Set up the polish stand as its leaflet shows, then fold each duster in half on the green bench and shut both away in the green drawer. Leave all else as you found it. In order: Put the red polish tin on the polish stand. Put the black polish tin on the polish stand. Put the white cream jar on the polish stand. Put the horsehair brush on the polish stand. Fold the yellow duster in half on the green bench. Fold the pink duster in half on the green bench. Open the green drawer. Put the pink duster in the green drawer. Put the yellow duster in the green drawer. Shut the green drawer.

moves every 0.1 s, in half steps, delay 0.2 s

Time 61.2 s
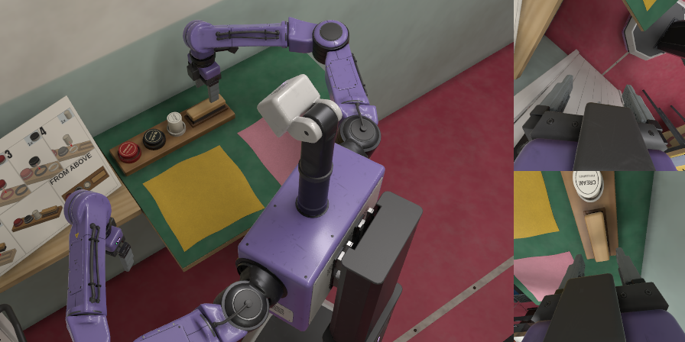C555 R459862566500600500442500582060e543804556 L410847426500600500593500464094e426802344

B500500499
B497500491
B492500476
R504500502 B486501458
L506496503 B481501443
R509498503 B477501433
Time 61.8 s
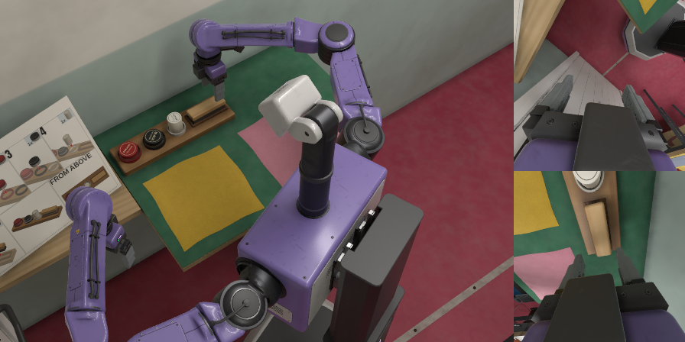C555 R469862568500600500447500585060e553804554 L412847431500600500591500459094e424802349

L503498503 B475502428
R501498498500502500500 B475502426
B477501430
B480501440
B484501450
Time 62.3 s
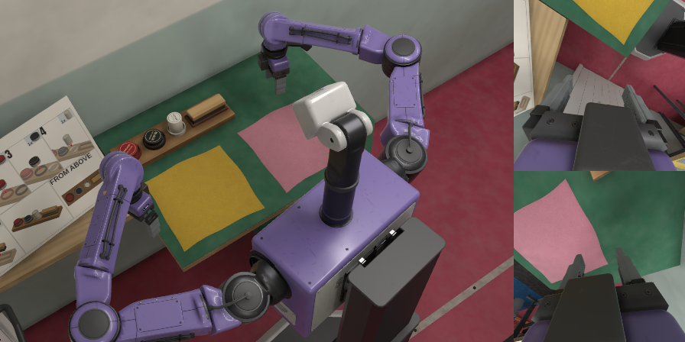C555 R516862572500600500469500595060e593804538 L427846453500600500579500438094e419802370

B490500467
R496500500 L498500499 B496500486
L495502497
hold
R496500500500498500500
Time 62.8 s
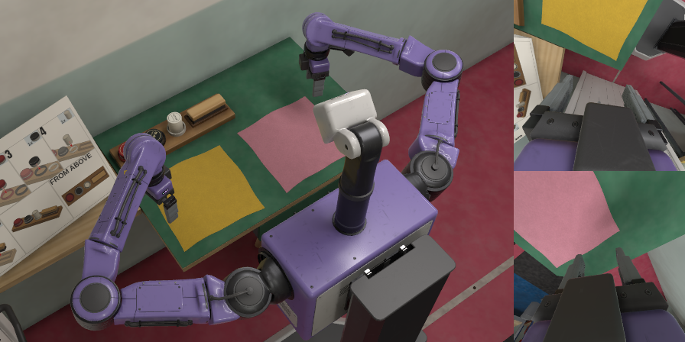C555 R535862570500600500480500598060e608804529 L435846461500600500572500431094e418802379

hold
hold
R500500500
hold
hold
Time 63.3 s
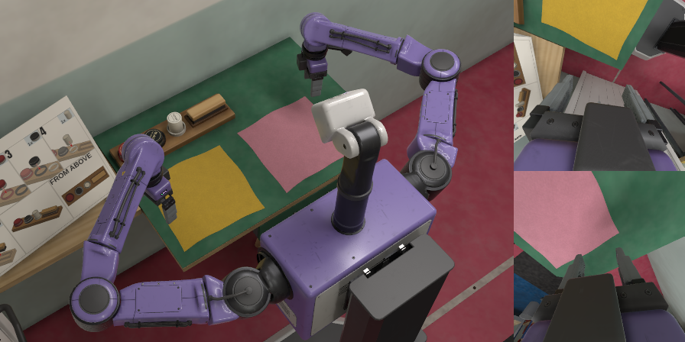C555 R534862571500600500478500598060e607804529 L434846460500600500572500431094e418802379

hold
R499500497 L502500501500500500497
R487500485500498500500 L500508504500502500500
R471500467500496500500 L500516511500504500496
R448500441500492500500 L500524515500506500500
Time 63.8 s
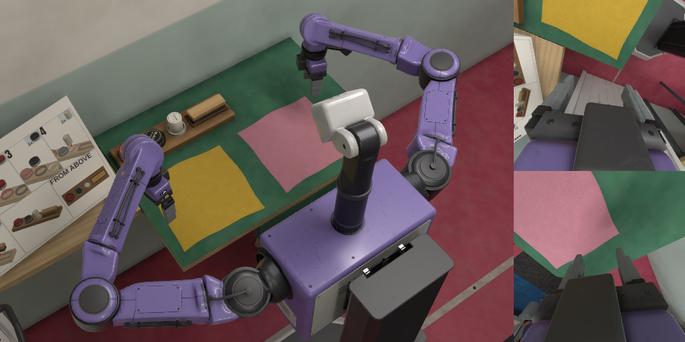C555 R534862570500600500478500598060e607804529 L434847460500600500572500431091e418802379

R429500419500488500497 L498528519500508500494
R417500403500486500500e457492507 L498534523500510500500
R408500392500484500497e448492507 L498542528500512500494
R404500388500484500500e438492507 L499548532500514500500
R404500388500484500500e428486504 L499552537500514500492
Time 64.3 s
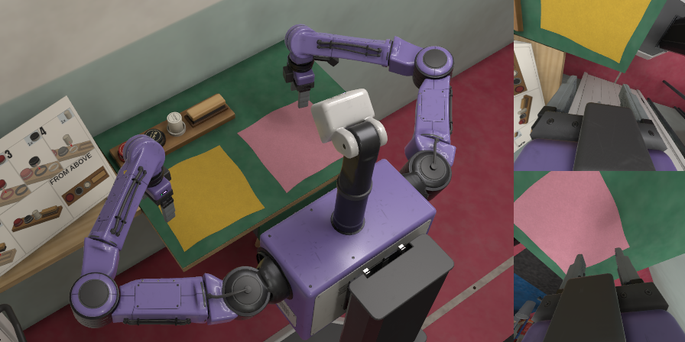C555 R521862556500600500471500596055e601802530 L434852464500600500568500427075e417803382

R402502387500484500500e422488502 L498554539502514501500
R404506388500484500500e415488499 L498556539502514501494
R402514387500484500500e408494495 L498556539502514501500
R404520388500484500496e405500492 L501554538500516500495
R405530391499484502500e400508488 L499552537500514500500
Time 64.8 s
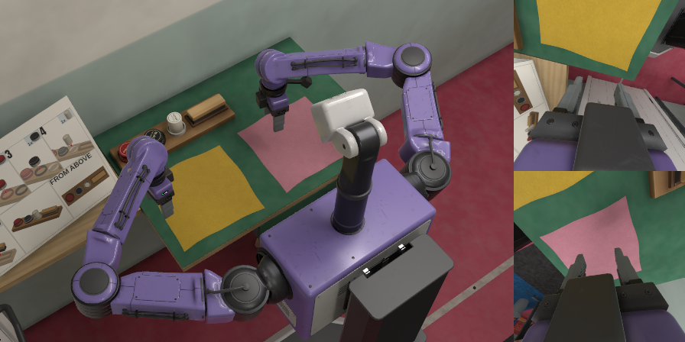C555 R503863535500600501461500592055e586800530 L434862471500600500561500421061e416807389

R408538392497484501497e400514483 L500550533500514500496
R413548397497484501500e400522479 L500542529503512499500
R419550404499486502500e408522476 L500534524502510501500
R433546421500488500500e423524476 L500528520502508501500
R449536442500490500500 L500522515
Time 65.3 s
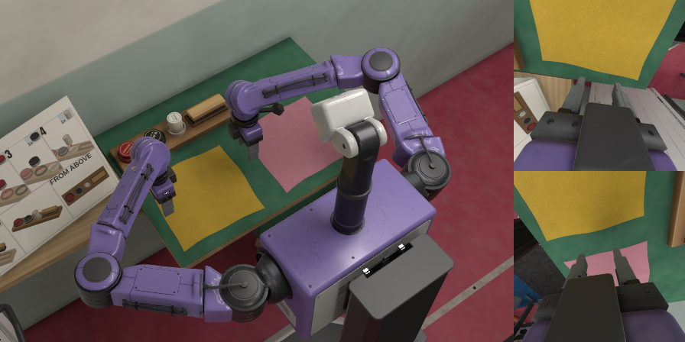C555 R485870515501600500452500588050e567802527 L434872477500600500554500416052e416810396

R470524464 L500516511500504500500
L501508507500502500497
L501502503
hold
hold
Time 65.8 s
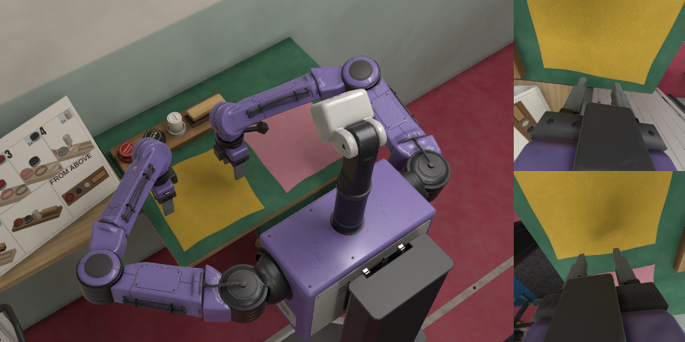C555 R479875507501600500448500586050e559805524 L434875480500600500552500414049e417811398

hold
hold
hold
R500500500
L497500501
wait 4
R505516504 L502516501
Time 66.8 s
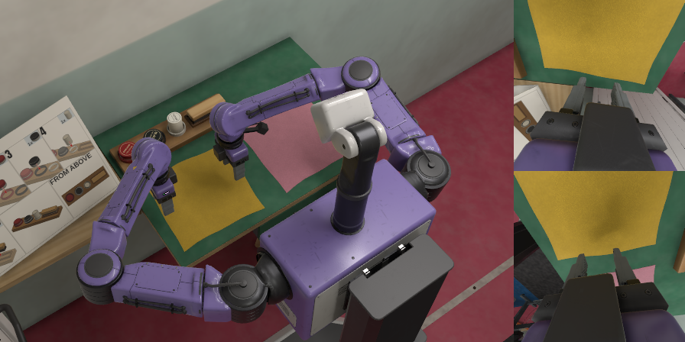C555 R479875507501600500448500586050e559805524 L433875480500600500552500414049e417811398

R510532511501500503500 L505534504
R517554516 L506554507
R520564520e521534512 L507566510
R518562515e516536509 L506562507
R513552510 L503552503502500501500
R508540506500498500500 L501540503
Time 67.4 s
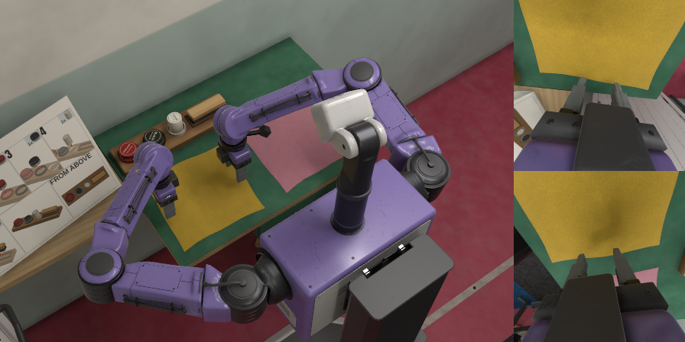C555 R481882509500600500448500586050e562810526 L434882481500600500552500414049e417815400

R503534503 L500532500
R502524501 L500522500
hold
hold
hold
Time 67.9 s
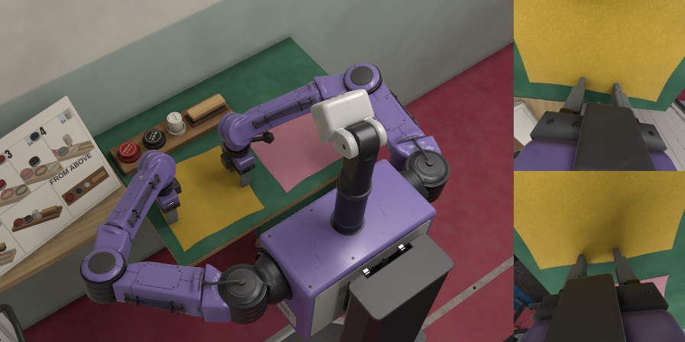C555 R482889510499600500448500585050e562813526 L434889481500600500552500414049e417817401

L500506500
R500508500500500500490 L500508500500500500490
L502508501
R497508501500500500490 L501508503500500500490
R496508500500500500490 L503508503
R495508502500500500490 L502508505500500500490
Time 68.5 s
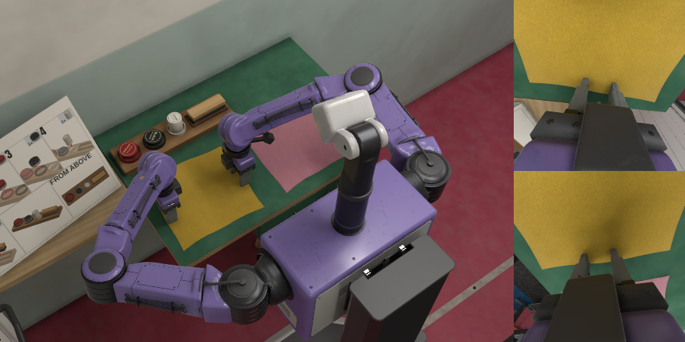C555 R482889510499600500448500585033e562813526 L435889481500600500552500414031e417817401

R496508500500500500490 Le501510503
R496508500500500500490 L502508505501500498490
R494508499500500500490 L504508506
R494508499500500500493 L502508505501498498494
R493508501500500500494 L504508506501500498494
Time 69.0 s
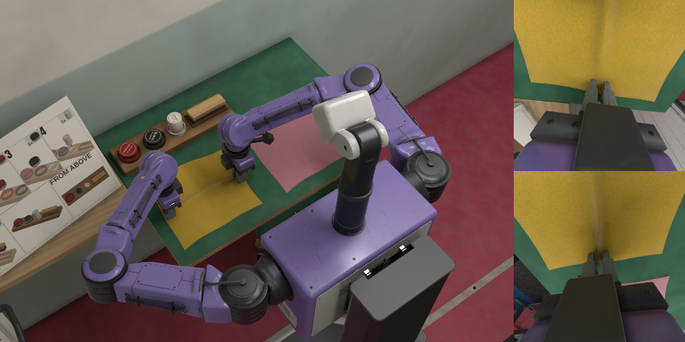C555 R482889510499600500448500585013e561813526 L435889481499600500552500414012e417817401

R494508499
hold
hold
R496508500499500502495
hold
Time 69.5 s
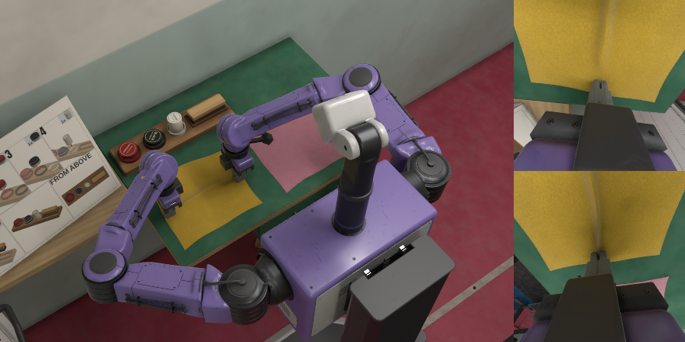C555 R481889510500600501448499585004e561813526 L435889481500600500552500415002e417817401

hold
hold
R496508500498500499500 L503508503
hold
hold
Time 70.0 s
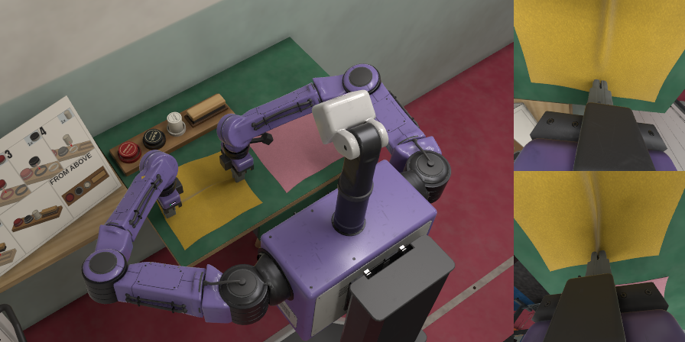C555 R481889510499600501448499585002e561813526 L435889481500600500552500414002e417817401

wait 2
R497482501 L501482503
R498452504e512476503 L501450503
R499410513500498500500e518458504 L500410509500498500500
R503378523e521444503 L503378517500496500495
R502362540500494500500e522438501 L506360531500494500500
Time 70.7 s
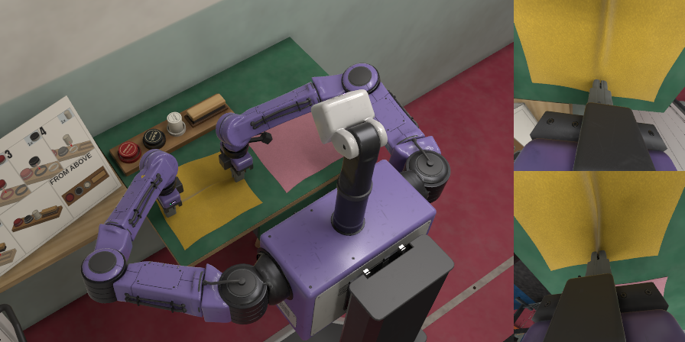C555 R481886510500600500448500585002e562810526 L435886482500600500552500414001e417815401

R503366552500492500500e518440499 L509362544500492500500
R506400549500492500500e520454500 L513398539500492500500
R514442533500494500500e523474504 L521444521
R527500499e523500508 L533502491500496500500
R535544467e525518512 L540546461
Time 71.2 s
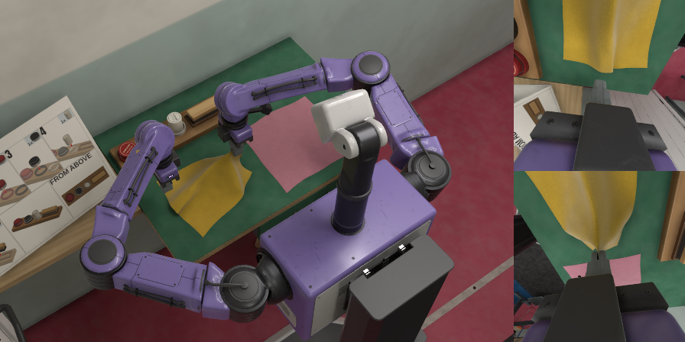C555 R481863518499600500444500583002e565800526 L436863488500600501555501417000e418805406

R544574441e525528513 L547574440
R550584428e527528512 L551584426
R555586422e525528512 L555586422
R557584418e520530509 L556582420
R554574424e516526507 L554574425
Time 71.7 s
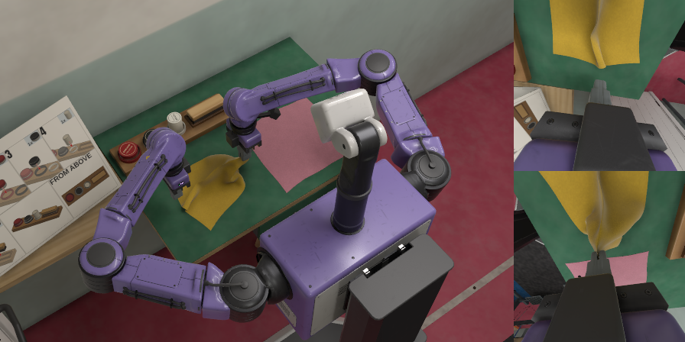C555 R488872511499600500444499583002e570804528 L444872480500600501557501418000e417810399

R547564431e511522505 L548564434
R539550443e509516504 L539548443
R532538453e505514502 L532536453498500499500
R523524469e502508501 L523522469
R513512482e500504500
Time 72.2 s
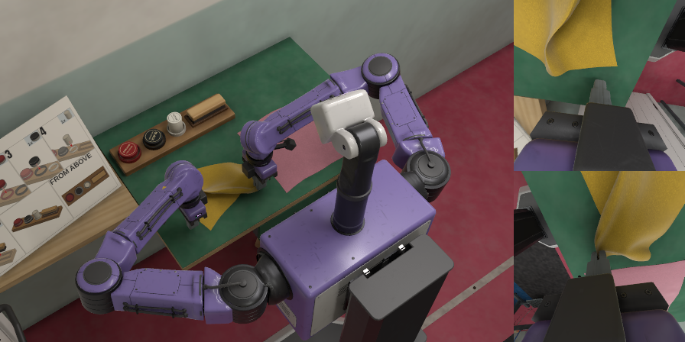C555 R498885497499600500444499583002e573808530 L453885467500600501557501418000e416814392

Re502502501
hold
hold
hold
L498478505500504500514
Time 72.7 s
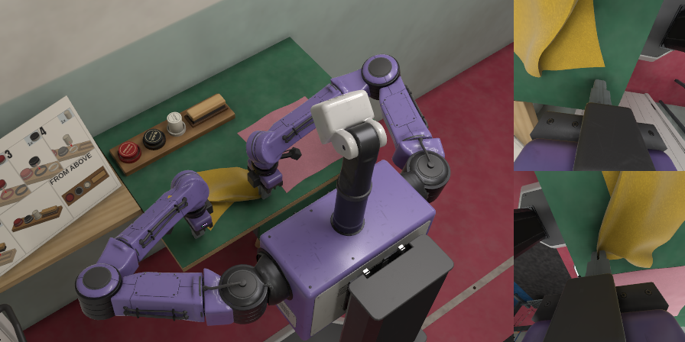C555 R500887494499600500443499583002e573809530 L456887464500600500557500418000e416815391

L494454513500510500528
L485430537502520501500
L476420564500528500516
L467432593500532500500e507480567
L463450611500532500507
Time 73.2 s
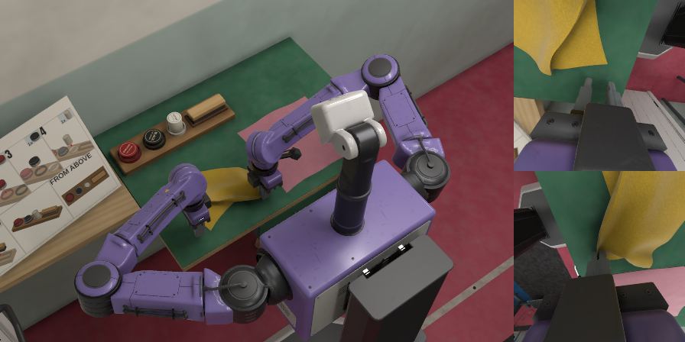C555 R500887494499600500444499583002e573809530 L454879468500600501550501413043e416812393

L465472605500528500500
L473486584500520500500
L482492553
L491496529502506501500
L497498512
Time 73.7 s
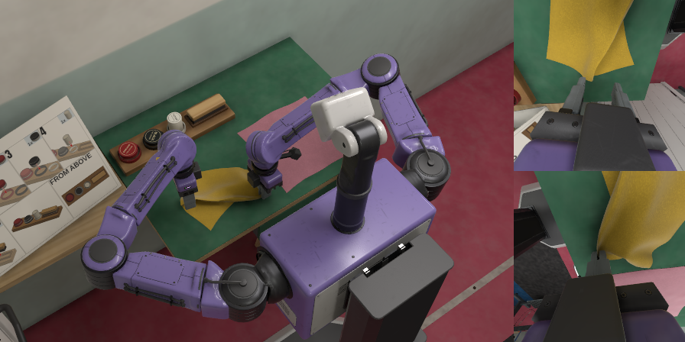C555 R500887494499600500444500583002e573808530 L448872485500600500535500406050e418810407

hold
hold
hold
L500520504500500500497
L500540509500500500495
L501566513e503534517
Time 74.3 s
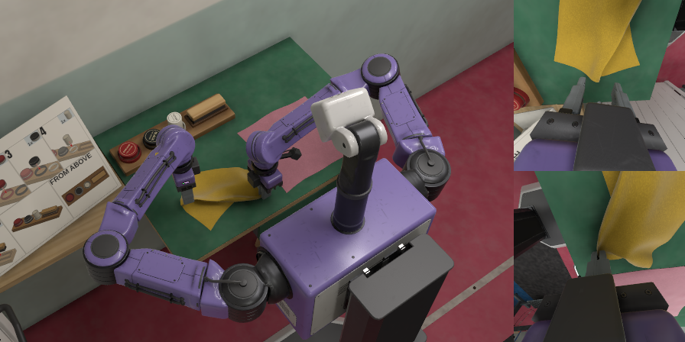C555 R500887494499600500443499583002e573808530 L447872487500600501534500406047e419810408

L499580517e506542520
L500576515e505540518
L500564511500500500500e505532513
L500548504e503524508
L501538503500500500490e504522506
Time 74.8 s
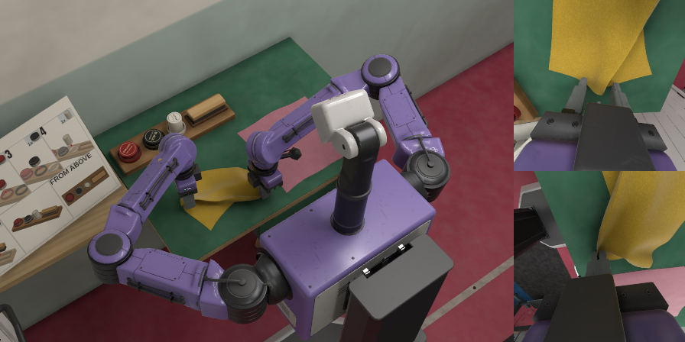C555 R500887494499600500443499582002e573809530 L447885490500600500534500406045e419816411

L502526501e503516503
L504514502500500500484e501506503
hold
L504508502500500500490
L505508502
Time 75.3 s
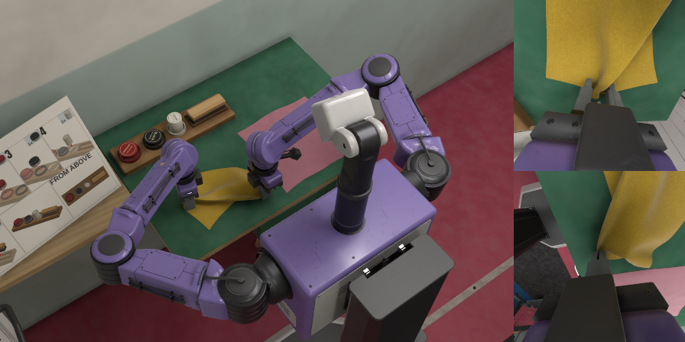C555 R500887494499600500443499582002e573809530 L447889490500600500534500406028e420818412

L505508502500500500491
hold
L505508502500500500494
L507508503501500498494
L507508503501500498495
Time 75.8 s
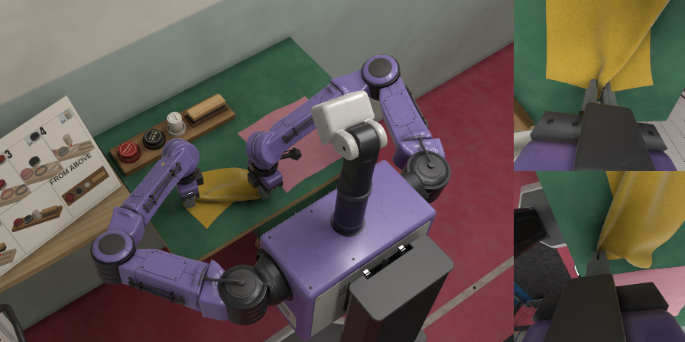C555 R500887494499600500443499582002e573809530 L448889490499600500534500406011e420818413

L507508503501500498495
L507508503501500498495
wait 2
R498482505 L502490501
R494460508 L498468499500500500500
R485430519e503464497 L494442499
R477410531e508456497 L490420498499498502495e494466493
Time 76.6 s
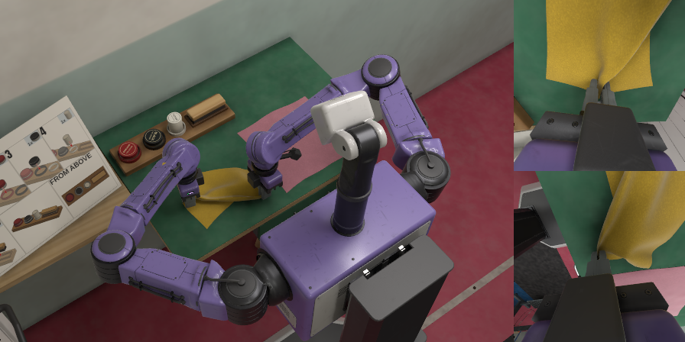C555 R500886494499600500444499583002e573808530 L448889490499600500534500406010e420817413

R463400552e500462496 L482406501500492500500
R453404569 L477400503500486500500
R442412584 L467398505499478497500
R436418592 L463400505498472499500
R438424593e467480485 L460406506499470497490e501456492
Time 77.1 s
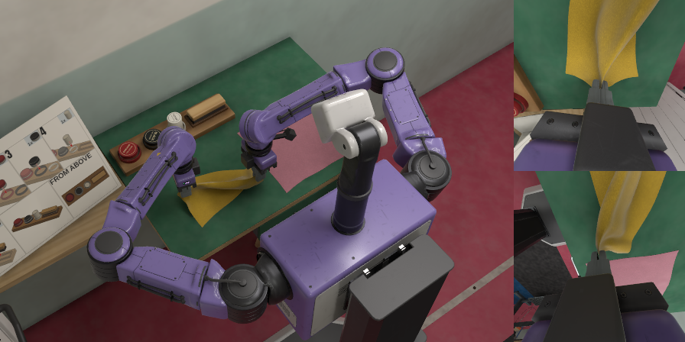C555 R494869502499600500444500583002e573800528 L446873490499600500537501407004e419810411

R441430587e465486486 L460414506500472500500e504464495
R452442573 L464428506500476500500
R462456555 L472444505500482500500
R478474534 L484466501500488500500
R489486519
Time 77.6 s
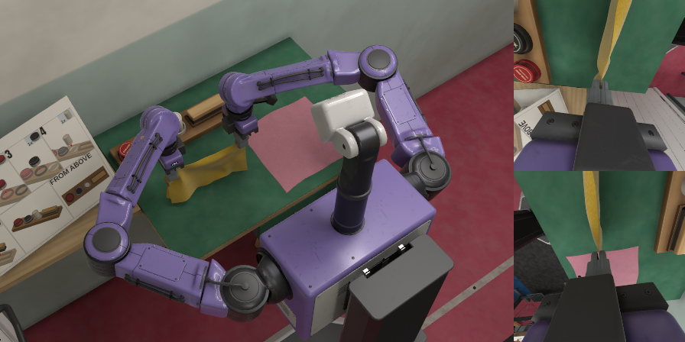C555 R483856519500600500443500582002e566797526 L438857491500600500553500415003e420802409

hold
hold
R500500500
hold
hold
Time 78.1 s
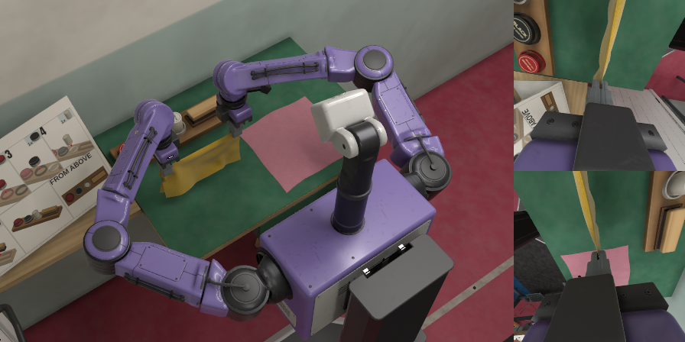C555 R481853522499600500443500582002e565797525 L437854491500600500556500417003e420801409

hold
hold
hold
R505516494 L505516494
R511536485501498498500 L511534485
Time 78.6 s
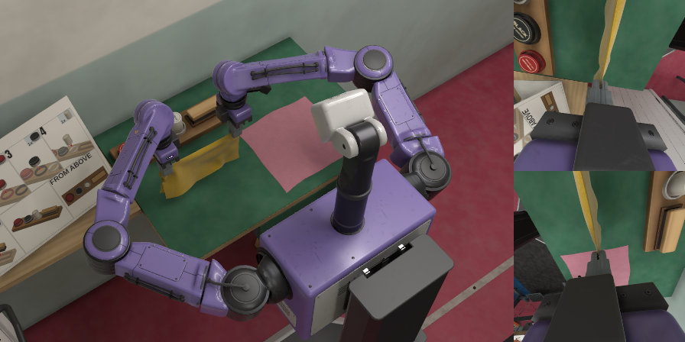C555 R481853522499600500443500582002e565797525 L437854491500600500556500417003e420801409

R520560472e513526510 L520560472500498500500
R527576460e512532512 L526574461
R535584448e522534514 L535582448
R543584440e525530513 L541582439
R548580434e521530512 L548580434
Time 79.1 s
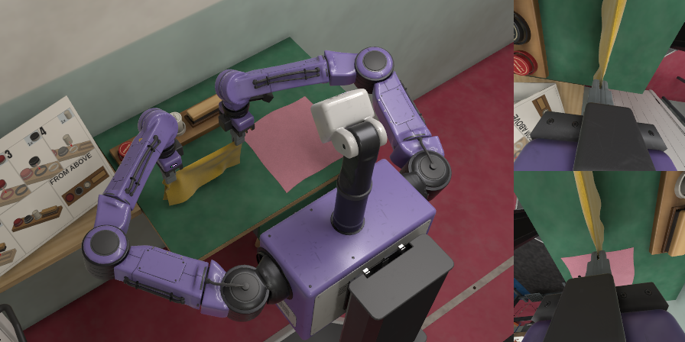C555 R483862518500600500443500582002e567801527 L439862488500600500557500418003e418805405

R549576430e524526511 L549576430
R550574428e520526509 L550574428
R549572430e516524507 L547572429
R547562436e511522505 L544562437
R541552444e509518504 L539550443
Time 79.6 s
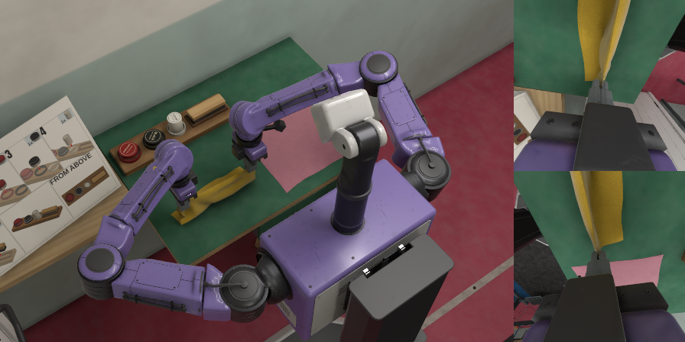C555 R492877505500600501443499582002e571806529 L448877475500600500557500418003e416811397

R534538454e507514503 L533538451
R528530462e505510502 L527528460
R519518473e502508501 L519518473
hold
R505504494
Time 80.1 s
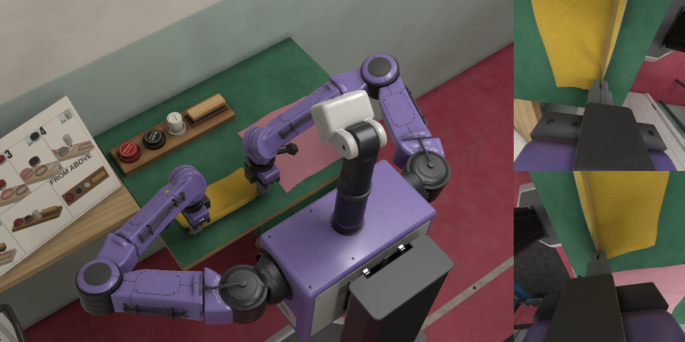C555 R499886495500600500443500582002e572808529 L455886465500600501557501418003e416814392

hold
hold
R503500497501500498518 L502500496498500499517
R507498494 L506496492500500500500
R512494483 L513494482
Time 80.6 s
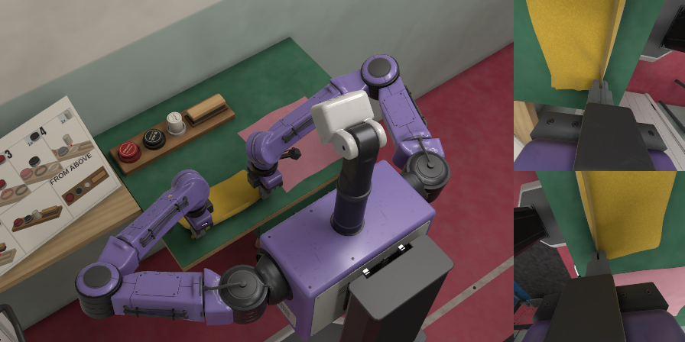C555 R500887494500600500443500582015e572809529 L456886464500600500557501418013e416815392

R519488473 L520488472
R520470470 L525478465
R522452477500500500503e517472501 L525462470
R526434505 L528440491
R538428537500500500506 L532424521500500500508
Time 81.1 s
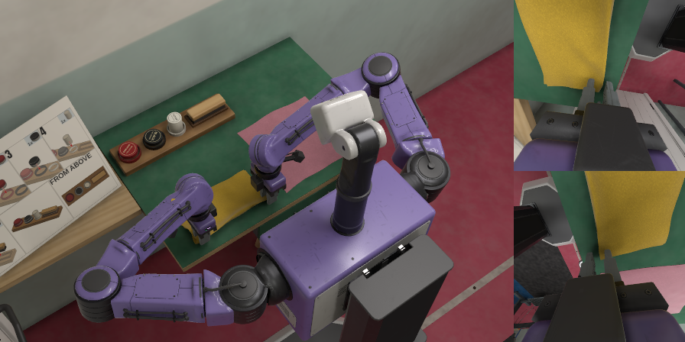C555 R503883490500600501443500582023e573806529 L459884459500600501557501418020e416813389

R552440574 L547432561e508462583
R566458600498500499506 L563452594498500499514e518468625
R574474617 L574472617e528478647
R578484623498500499506 L578482628498500499506e541484652
R579488626500502500500 L581488631e553490649
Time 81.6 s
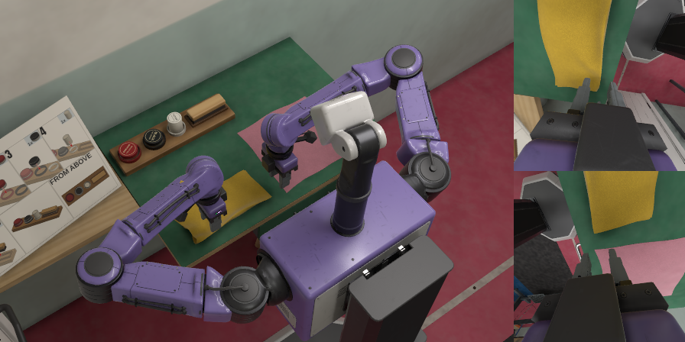C555 R512873502500600500443500582035e590802531 L468873470499600500557501418034e418807403

R580490624500502500505 L581490631501502498506e566494644
R579492626 L582492634e575498635
R579496626501502498506 L582496634503502499506e583502626
R579502626 L582502634e591512618
R580508624501502498505 L580510633503502499505e601516612
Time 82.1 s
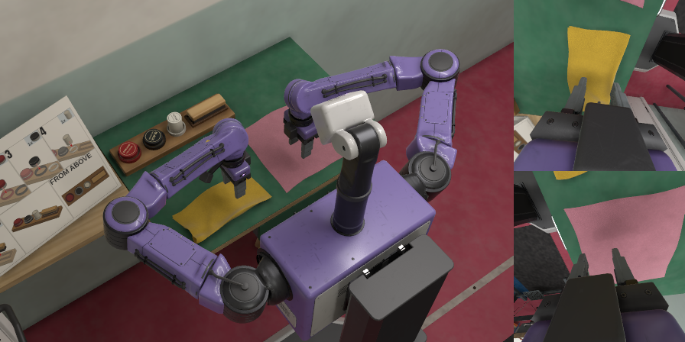C555 R527871526499600500444500583052e610805528 L483871495500600499556499417052e430805431

R577514621 L578516628e604526600
R572518612 L573520621503502499503e607526588
R560518595 L562520601e596528570
R547516572 L546518578
R528510544 L529512548
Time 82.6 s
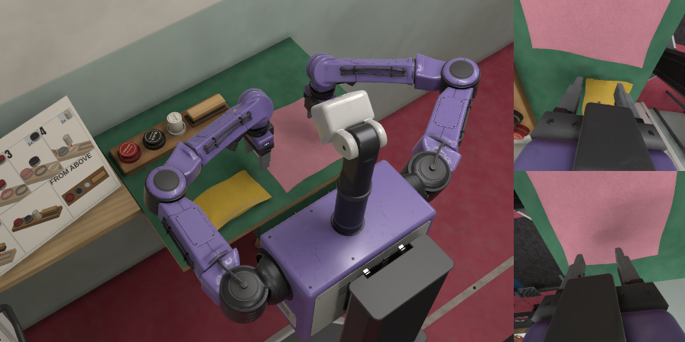C555 R541873549500600500444500583057e621809525 L497873518500600499555499417060e450809450

R514506522503500499503
hold
hold
R500500500500500500500 L499502502
hold
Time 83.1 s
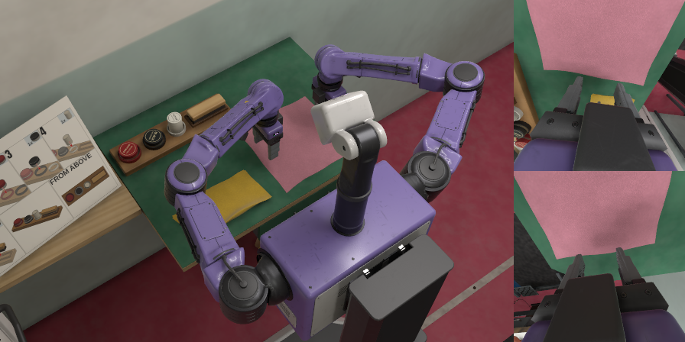C555 R545875554500600501444500583060e622810524 L501875524500600500555500417060e456811454

hold
hold
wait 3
R505516504 L500516500
R507534508 L501534503
R514554513 L500556504
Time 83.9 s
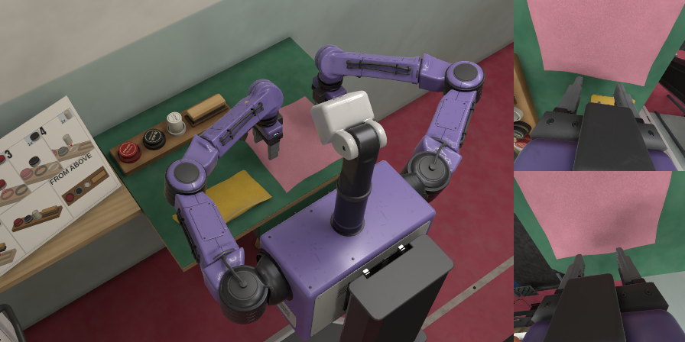C555 R545875554500600500444500583060e622810524 L501875524500600500555500417060e456811454

R516564514e503512499 L500566504499498502500e511538505
R515562511e504520500 L500562504
R510552507 L501552503
R505540504 L502540501
R504532502500500500488 L500532500500500500488
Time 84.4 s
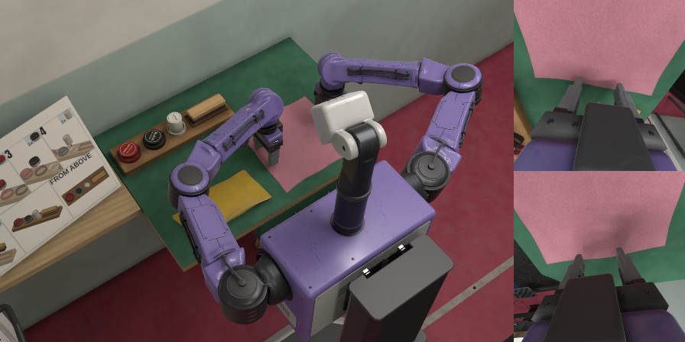C555 R547886556500600500444500583060e622813524 L501886525500600500556500417060e458817455

R500522500 L500522500
R498514499500500500478 L502514501500500500485
hold
R496508498500500500490 L503508503500500500490
R496508498500500500490 L503508503500500500490
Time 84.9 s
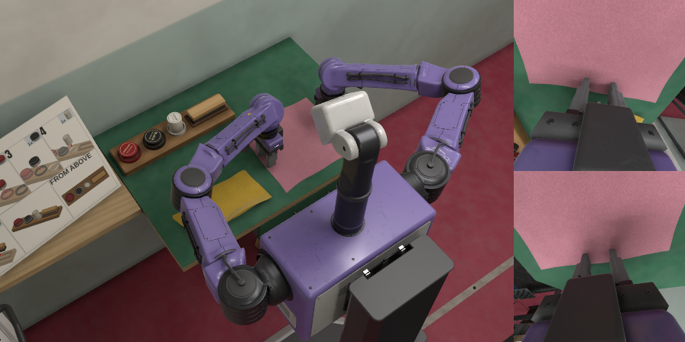C555 R547889557500600501444500583036e622814524 L501889525499600500556500417037e459819455

R496508498500500500490 L502508505500500500490
R495508498497500501490 L504508506501500498490
R495508498497500501491 L504508506501500498491
R495508498497500501491 L504508506501500498491
R494508499500500500495 L504508506
